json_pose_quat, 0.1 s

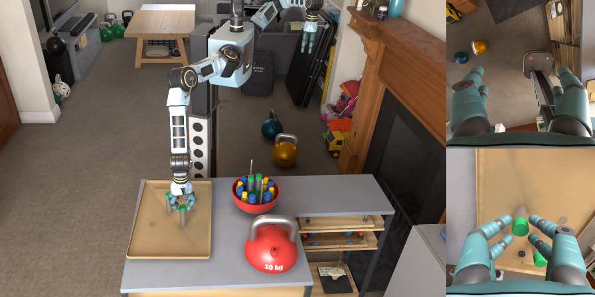R 29 -661 107, 0 0 -100, -84 -54 0, 25, tips 19 -21 131, 19 20 131, -19 21 131, -19 -21 131. L 366 271 506, 0 0 -100, 0 -100 0, 112, tips 19 66 131, 19 -66 131, -19 -66 131, -19 66 131. Base. Camera 504 -1710 1158, -24 80 -56, 96 30 2
{"right": {"position": [0.029, -0.661, 0.107], "rotation": [0.002, -0.878, 0.478, 0.000], "gripper": 0.025, "thumb": [0.019, -0.021, 0.131], "index": [0.019, 0.020, 0.131], "middle": [-0.019, 0.021, 0.131], "ring": [-0.019, -0.021, 0.131]}, "left": {"position": [0.366, 0.271, 0.506], "rotation": [0.000, 1.000, 0.000, -0.001], "gripper": 0.112, "thumb": [0.019, 0.066, 0.131], "index": [0.019, -0.066, 0.131], "middle": [-0.019, -0.066, 0.131], "ring": [-0.019, 0.066, 0.131]}, "base": [0.000, 0.000, 0.000]}

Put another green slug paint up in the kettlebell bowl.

{"right": {"position": [0.029, -0.662, 0.096], "rotation": [0.001, -0.879, 0.477, 0.000], "gripper": 0.026, "thumb": [0.019, -0.022, 0.131], "index": [0.019, 0.021, 0.131], "middle": [-0.019, 0.022, 0.131]}}
